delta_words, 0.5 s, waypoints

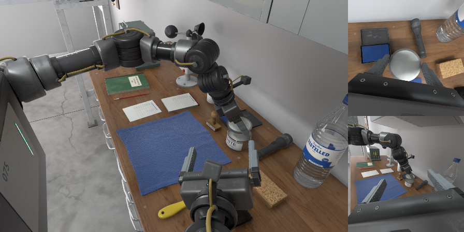R 94 344 319, 24 7 97, 91 -37 -20, 110. L 230 514 612, 55 83 5, 9 0 -100, 85. Camera 622, 0 62 78, 100 0 0

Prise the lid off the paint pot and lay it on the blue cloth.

R right 0 L left 183 down 13 near 5 ccw 1 tipleft 3 close 4
